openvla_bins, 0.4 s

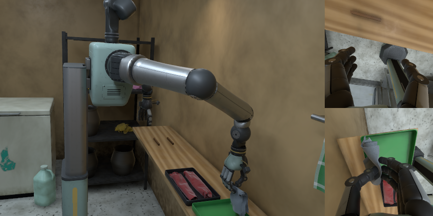R 290 323 1127, -6 97 23, -96 0 -26, 4, tips 0 -9 143, 23 8 145, 0 12 146, -23 9 145. L -107 84 1824, -5 97 22, 43 22 -87, 110, tips 0 65 145, 23 -63 147, 0 -63 147, -23 -63 147. Base. Camera 691, 6 -97 -23

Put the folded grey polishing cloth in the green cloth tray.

116 142 128 131 130 121 0 128 128 128 128 128 128 128 128 128 128 128 128 128 128 128 128 128 128 223 128 128 128 128 128 128 128 128 128 128 128 128 128 128 128
